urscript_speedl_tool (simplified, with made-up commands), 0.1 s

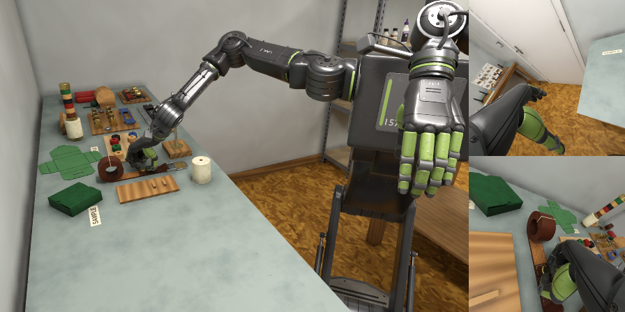R -288 531 939, 1 100 1, -96 1 29, 10, tips 17 29 106, 18 65 108, 6 43 74, -9 40 66, -21 39 59. L 268 251 459, 0 100 0, 32 0 95, 96, tips 15 12 123, 21 -106 124, 4 -106 125, -13 -107 122, -28 -104 102. Base. Camera 1400, 0 45 89, 100 -1 0

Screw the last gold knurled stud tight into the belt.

right: speedl(in_tool([-0.005, -0.005, 0.017, 0.00, 0.00, 0.00]), a=5)
right: rq_move(243)
right: set_thumb([0.000, 0.000, 0.000])
right: set_index([0.012, -0.018, 0.002])
right: set_middle([0.000, 0.000, 0.000])
right: set_ring([0.000, 0.000, 0.000])
right: set_little([0.000, 0.000, 0.000])
left: speedl(in_tool([0.000, 0.000, 0.000, 0.00, 0.00, 0.00]), a=5)
left: rq_move(0)
left: set_thumb([0.000, 0.000, 0.000])
left: set_index([0.000, 0.000, 0.000])
left: set_middle([0.000, 0.000, 0.000])
left: set_ring([0.000, 0.000, 0.000])
left: set_little([0.000, 0.000, 0.000])
set_base([0.000, 0.000, 0.00])
